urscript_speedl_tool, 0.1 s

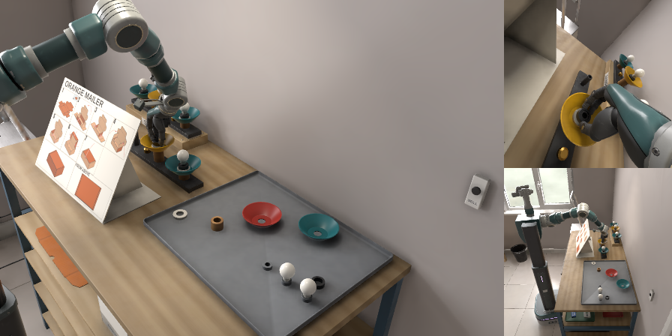R -277 690 1304, -1 100 0, -57 0 82, 22, tips 14 29 124, 24 67 125, 6 64 124, -10 43 56, -22 42 51. Base. Camera 787, 2 52 86, 100 -3 0

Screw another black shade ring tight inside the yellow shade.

speedl(in_tool([0.000, 0.000, 0.000, 0.00, 0.00, 0.00]), a=5)
rq_move(204)
set_thumb([-0.010, -0.062, 0.010])
set_index([0.009, 0.041, 0.010])
set_middle([0.000, 0.030, 0.010])
set_ring([0.000, 0.000, 0.000])
set_little([0.000, 0.000, 0.000])
set_base([0.000, 0.000, 0.00])
